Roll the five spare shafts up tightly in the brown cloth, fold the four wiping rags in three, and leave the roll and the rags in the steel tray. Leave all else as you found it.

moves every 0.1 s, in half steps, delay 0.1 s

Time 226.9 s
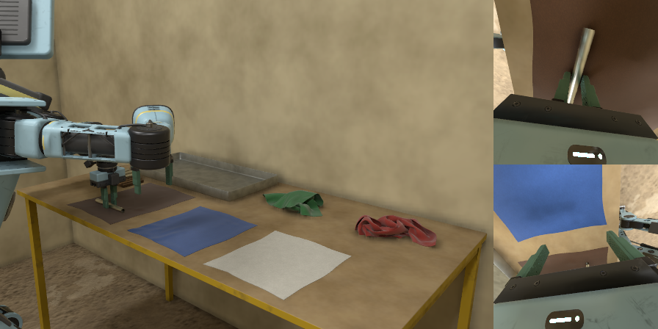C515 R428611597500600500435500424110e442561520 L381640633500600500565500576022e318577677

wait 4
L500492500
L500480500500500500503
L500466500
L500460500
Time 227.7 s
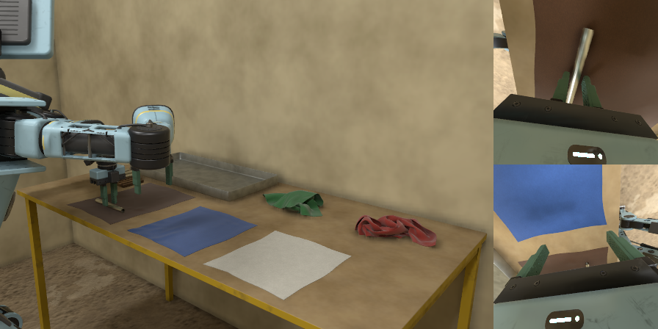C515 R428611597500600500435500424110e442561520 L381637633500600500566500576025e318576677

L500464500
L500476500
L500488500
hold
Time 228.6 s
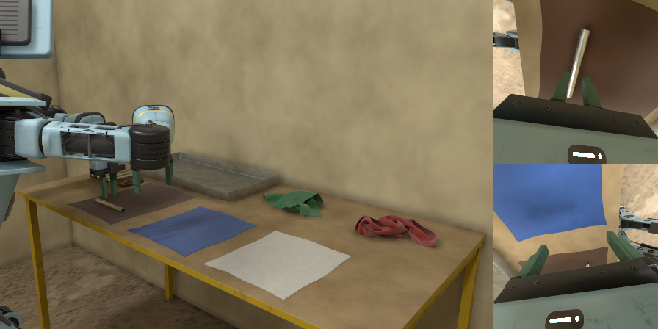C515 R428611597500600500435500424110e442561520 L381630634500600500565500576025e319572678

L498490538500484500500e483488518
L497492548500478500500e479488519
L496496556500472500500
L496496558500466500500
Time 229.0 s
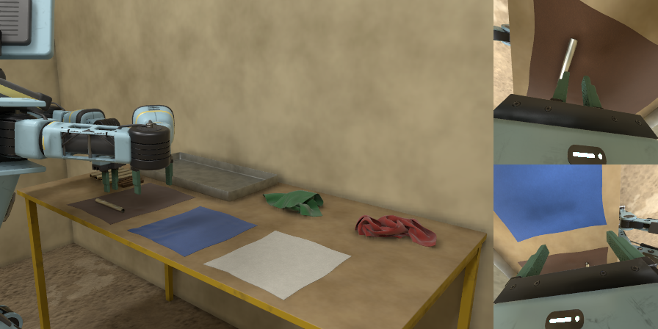C515 R428611597500600500435500424110e442561520 L381628643500600500554500584025e315571682

L494500558500464500500
L496500558500464500500
L496500558500464500500
L496500558500464500500
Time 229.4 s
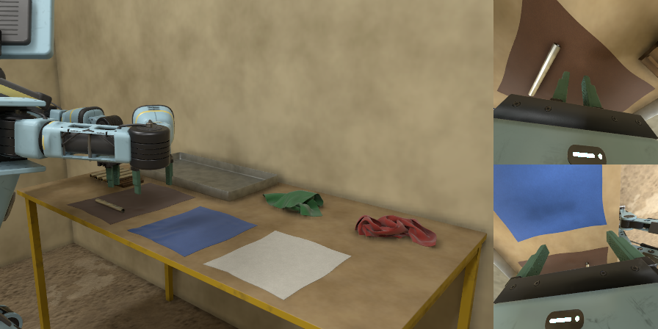C515 R428611597500600500435500424110e442561520 L380627657500600500527500596025e308571686

L493500560500464500500
L494498558500466500500
L496498558500466500500
L496500558500464502500e484490510
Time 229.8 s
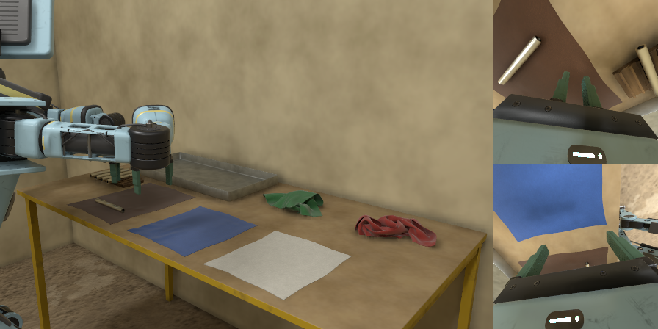C515 R428611597500600500435500424110e442561520 L379627668500600500504500600025e305571688

L494500558500464502500
L496498558502464500500
L496498558502464500500
L496500558500464500500
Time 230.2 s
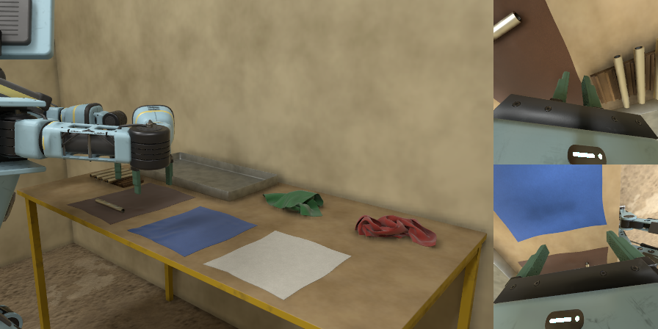C515 R428611597500600500435500424110e442561520 L378627680500600500477500597025e302569690

L496500558500464500500
L496500558500466500500
L494498558500466500503
L494498558500464500500
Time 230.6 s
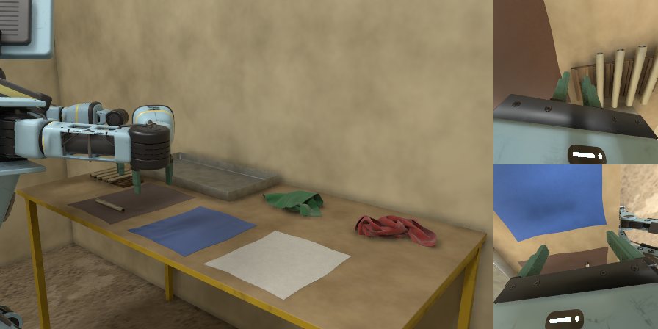C515 R428611597500600500435500424110e442561520 L377627693500600499452500588025e300570691

L496500558502464500500
L496504554502466500500
L495506548500470500500
L497516536500478500500
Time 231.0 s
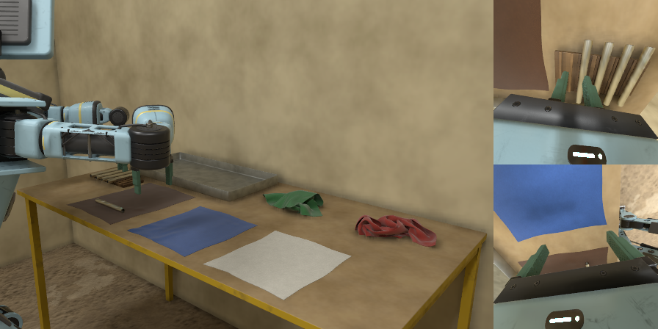C515 R428611597500600500435500424110e442561520 L376627705500600500431500573028e300569691

L499524524500486498500
L498530512502492500500
L499530506502496500500
L500526500e502506498
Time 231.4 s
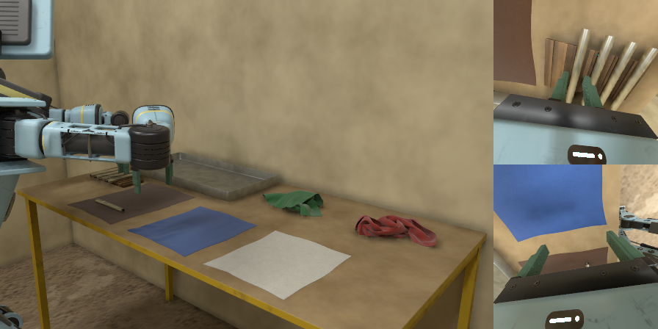C515 R428611597500600500435500424110e442561520 L375632710500600500424500565028e301572690

L500520502
L500512502
L500508500
hold
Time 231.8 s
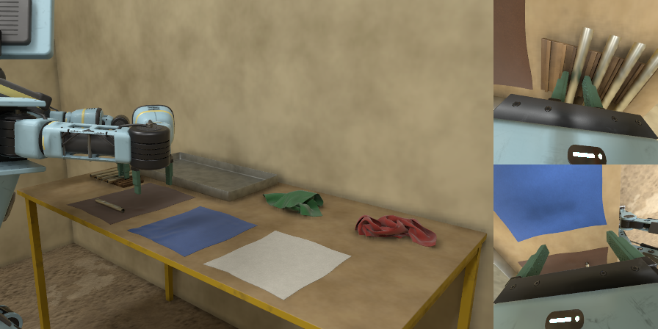C515 R428611597500600500435500424110e442561520 L376636710500600500424500565028e301573690

hold
hold
L500500500500500500493
hold
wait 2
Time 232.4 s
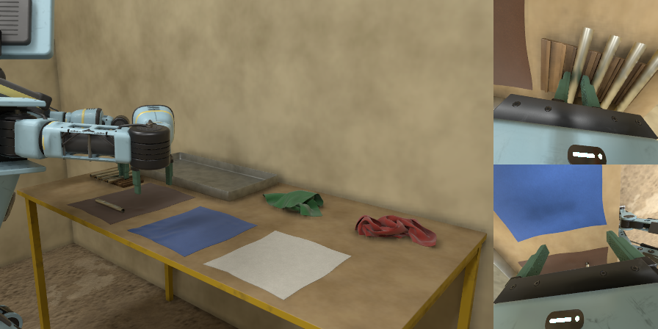C515 R428611597500600500435500424110e442561520 L375636710500600500424500565021e301573690

L500500500500500500488
hold
hold
hold
L500500500500500500492
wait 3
L500494498
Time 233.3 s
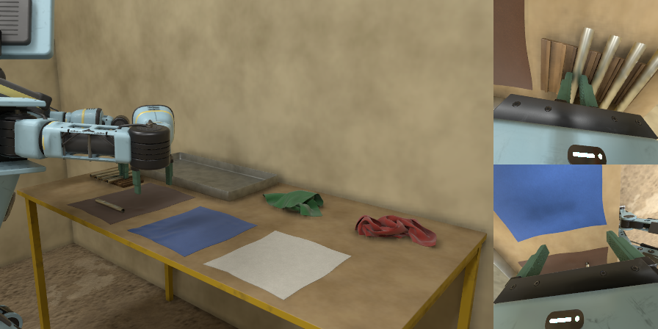C515 R428611597500600500435500424110e442561520 L375636710500600500424500565016e301573690

L500486498
L500472498
L501462496
L501458490500504500500
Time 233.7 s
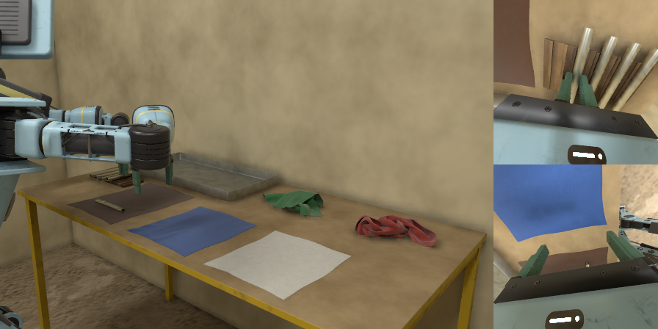C515 R428611597500600500435500424110e442561520 L375632709500600500424500565016e301572690

L503462482500510500500
L505474468498518500500
L506484458498526500500
L507494453500532500500
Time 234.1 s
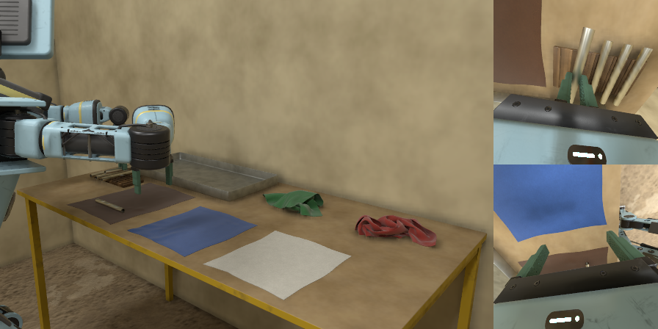C515 R428611597500600500435500424110e442561520 L376626704500600500431500572016e300569691

L508500449500534500500e500496500
L508504445500534500500
L510502445500534500500
L510504445500536500500
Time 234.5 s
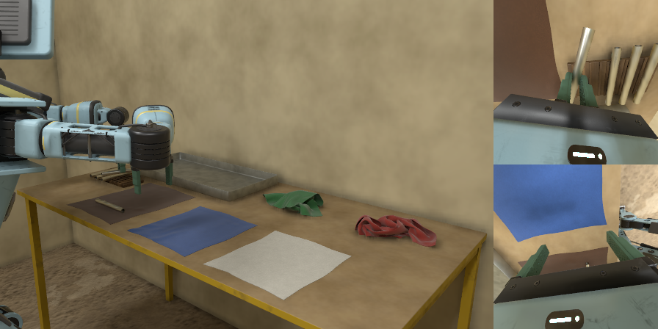C515 R428611597500600500435500424110e442561520 L378626693500600500451500587016e300569691

L508502445500536500500
L508502447500534500500
L508502445500534500500
L510504445498536500500
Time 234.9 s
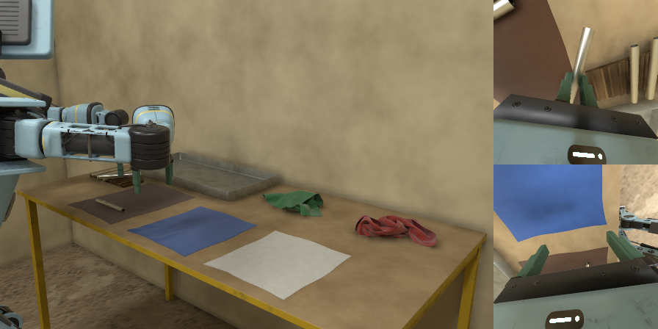C515 R428611597500600500435500424110e442561520 L379626681500600500476500597016e302570690

L510504445498536500500
L508504447500534500500e518496490
L508502445500534500500
L508500445500536500500
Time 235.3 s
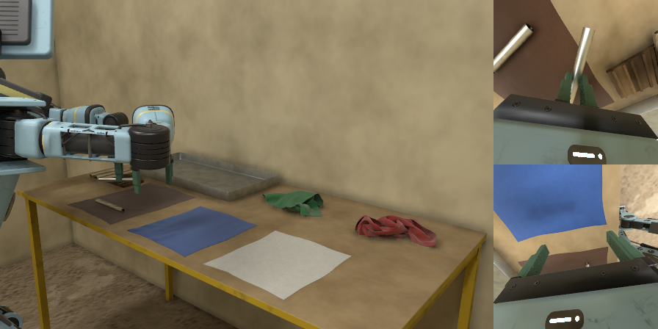C515 R428611597500600500435500424110e442561520 L381627670500600500502500600016e306570688

L508504447500536500500
L510504445500534500500
L510502445500534500500
L508502445500534500500
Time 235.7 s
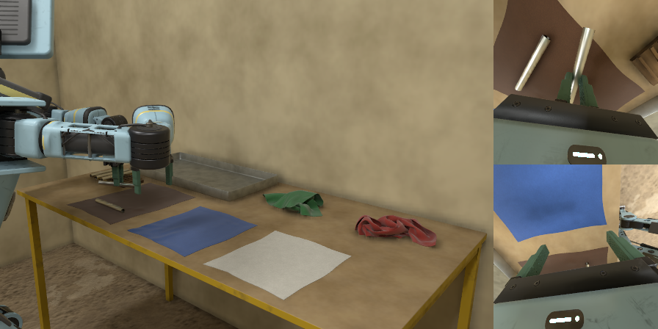C515 R428611597500600500435500424110e442561520 L383628658500600500528500596016e310571685

L508502445500536500500
L508504447500534500500
L508504449500534500500
L506510456500528500500
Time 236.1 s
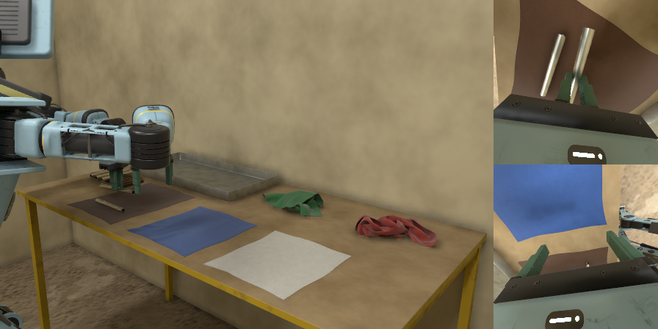C515 R428611597500600500435500424110e442561520 L385629646500600500552500585016e316571681

L505516464500522500500e518502486
L503526476500516500500e512506490
L502530486
L501530494498504500500
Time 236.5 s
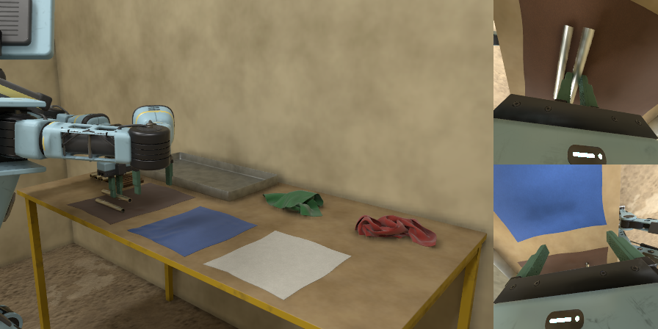C515 R428611597500600500435500424110e442561520 L386633639500600500565500576016e319573678

L500528498
L500522502
L500514500
L500508500
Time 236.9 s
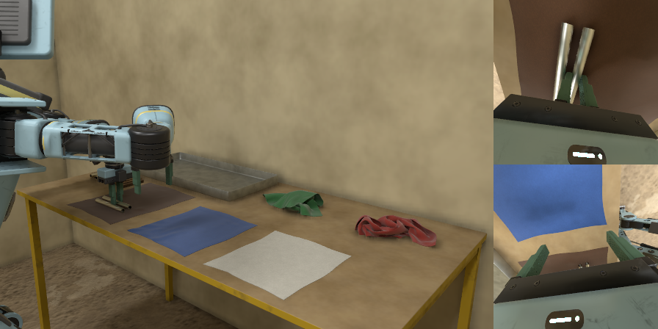C515 R428611597500600500435500424110e442561520 L386639639500600499566501576016e319576677

hold
L500504500500500498500
hold
hold
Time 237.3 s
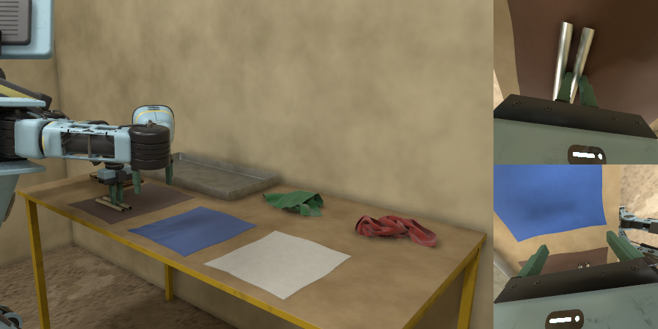C515 R428611597500600500435500424110e442561520 L386639639500600500566500575016e319576677

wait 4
L500504500500500500510
hold
L500500500
L500492500
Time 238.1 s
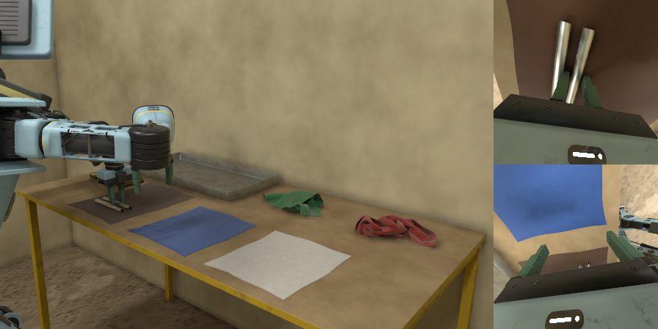C515 R428611597500600500435500424110e442561520 L386640639500600500566500575026e319577677

L500482500
L500468500
L500460500
L500464500500500500495
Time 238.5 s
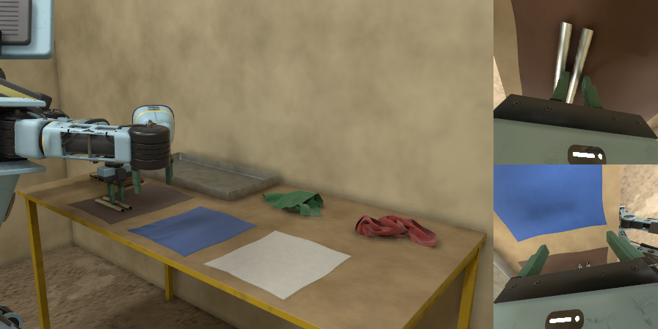C515 R428611597500600500435500424110e442561520 L386635639500600500566500575026e319574677

L500474500
hold
L500496500
hold
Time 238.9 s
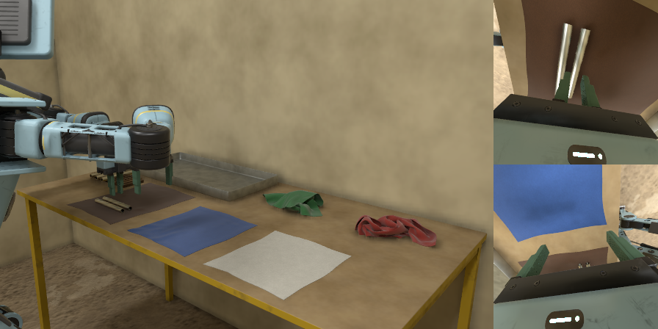C515 R428611597500600500435500424110e442561520 L386630639500600500566499575021e320572678

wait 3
L499496506500498500500
L500492514500496500500
L498490528500492500500
L494490540500486500500
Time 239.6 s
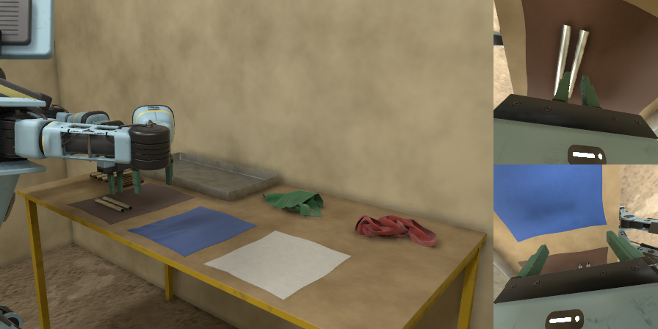C515 R428611597500600500435500424110e442561520 L386629640500600500565500576021e319572678

L491492549500476500500e477488521
L488494555500470500500
L485496559500466500500
L485498559500466502500
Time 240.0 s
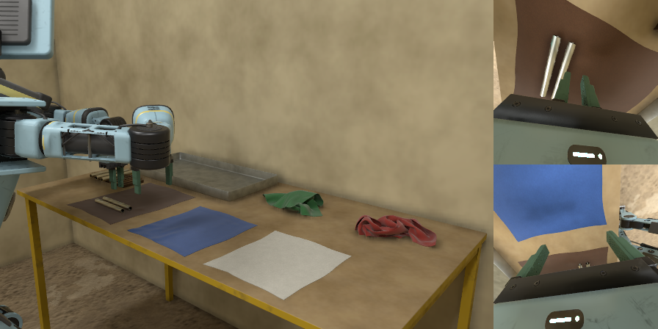C515 R428611597500600500435500424110e442561520 L384628650500600500551499586021e314570682

L485500559500464500500
L485500559500464500503
L485500560500464500500
L485500559500464500500
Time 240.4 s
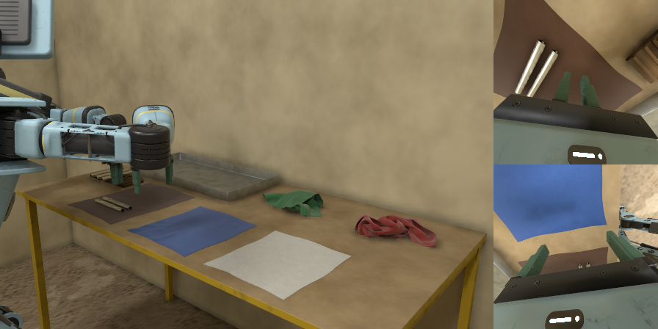C515 R428611597500600500435500424110e442561520 L381627663500600500527500596024e308570687

L485500559500464500500
L485498559500464500500e476492515
L483498558500466500500
L485498559500466500500
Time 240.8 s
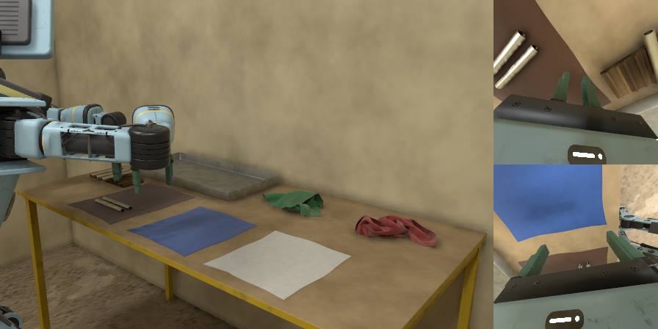C515 R428611597500600500435500424110e442561520 L378627675500600500500500600024e302570690

L485500560500464500500
L485500559500464500500
L485500559500464500500
L485500559500464500503
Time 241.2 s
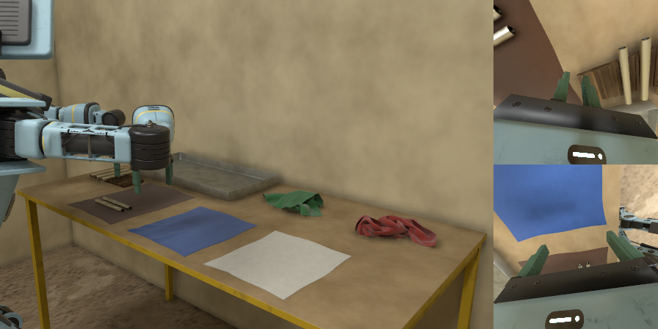C515 R428611597500600500435500424110e442561520 L375627688500600500474500597024e298570692

L485500560500464502500
L485498559500464502500
L485498559502466500500
L485500559502466500500e492492503
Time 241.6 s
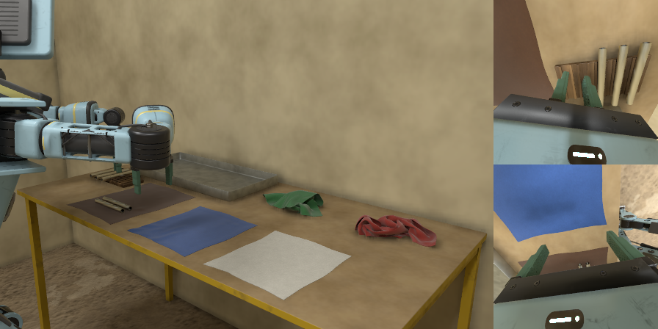C515 R428611597500600500435500424110e442561520 L372627701500600499449501586027e295570693

L486502555500466500500e496494501
L487506549500470500500e498498502
L489518537500478500500
L494524525502484500500
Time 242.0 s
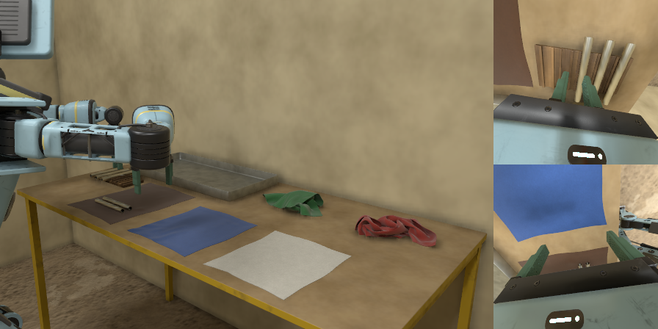C515 R428612597500600500435500424110e442561520 L369627713500600499429500571027e294569693

L498528514
L499530504500498500500
L498528502
L500520500
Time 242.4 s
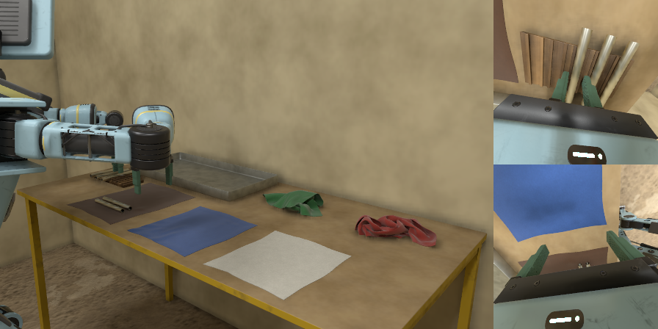C515 R428611597500600500435500424110e442561520 L368633716500600500424500565027e295571693

L500512500
L500506498
hold
L500502500
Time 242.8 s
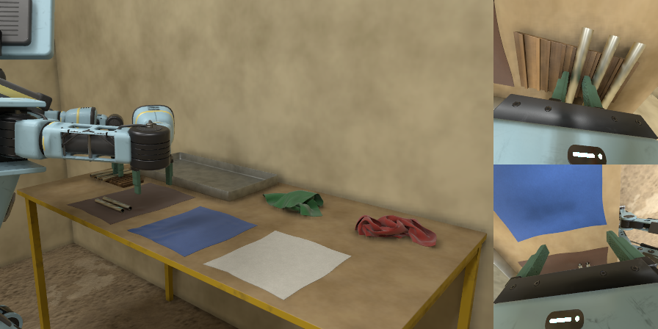C515 R428611597500600500435500424110e442561520 L368636716500600500424500566027e295573692

hold
hold
L500498500500500500494
hold
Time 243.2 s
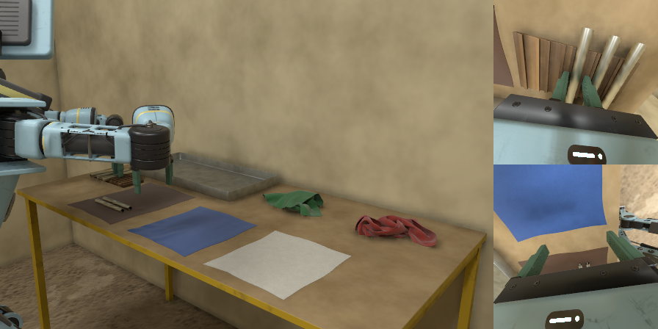C515 R428611597500600500435500424110e442561520 L368636716500600500424500566027e295573692

hold
hold
L500500500500500500488
hold
